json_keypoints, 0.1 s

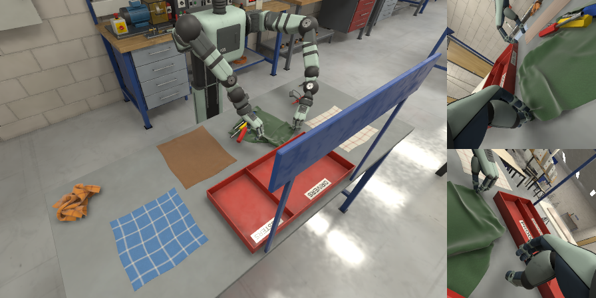R 538 -159 81, 0 0 -100, 95 32 0, 31, tips 12 18 105, 18 61 105, 4 61 105, -11 61 102. L 575 85 20, 4 -8 -100, -45 89 -9, 0, tips 13 -36 105, 16 -46 106, 2 -38 106, -10 -39 103. Base. Camera 1077 -709 770, -57 40 -72, 59 81 -1
{"right": {"points": [537.9, -158.8, 201.0, 514.2, -167.3, 80.9, 562.2, -151.0, 81.0], "thumb": [12.2, 17.6, 104.8], "index": [17.9, 60.8, 105.1], "middle": [3.7, 61.0, 105.4], "ring": [-10.7, 60.7, 101.8]}, "left": {"points": [570.0, 93.9, 139.2, 570.6, 93.8, 18.8, 579.5, 76.0, 20.5], "thumb": [12.6, -35.7, 104.6], "index": [16.2, -45.8, 105.8], "middle": [2.1, -38.2, 105.8], "ring": [-10.4, -38.7, 102.5]}, "base": [0.0, 0.0, 0.000]}

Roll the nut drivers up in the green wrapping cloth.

{"right": {"points": [537.3, -151.3, 192.3, 516.9, -161.7, 72.4, 556.5, -143.0, 72.1], "thumb": [12.2, 21.6, 104.8], "index": [17.9, 56.8, 105.1], "middle": [3.7, 57.0, 105.4], "ring": [-10.7, 56.7, 101.8]}, "left": {"points": [569.8, 93.8, 139.3, 570.2, 93.9, 18.8, 579.4, 75.5, 20.6], "thumb": [16.1, -63.6, 89.5], "index": [16.6, -28.1, 98.0], "middle": [4.9, -30.1, 100.9]}}
